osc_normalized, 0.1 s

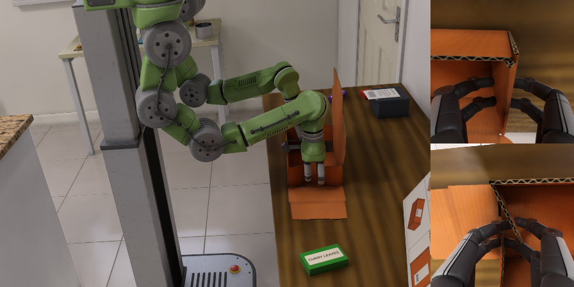R 435 -104 18, 2 2 -100, 5 100 2, 0, tips 17 13 135, 18 27 143, -18 6 136, -18 -7 137. L 453 125 29, 33 -2 -94, 5 100 0, 19, tips 19 16 128, 18 -20 129, -18 -16 130, -18 15 128. Base. Camera 295 -1319 849, -10 87 -49, 99 6 -11

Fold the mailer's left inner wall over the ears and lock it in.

[0.002, 0.000, 0.005, 0.000, 0.000, 0.000, 1.00, 0.000, 0.000, 0.000, 0.000, 0.000, 0.000, 0.000, 0.000, 0.000, 0.000, 0.000, 0.000, 0.000, -0.001, 0.018, 0.003, -0.085, -0.017, 0.71, 0.000, 0.000, 0.000, 0.000, 0.000, 0.000, 0.000, 0.000, 0.000, 0.000, 0.000, 0.000, 0.000, 0.000, 0.000]
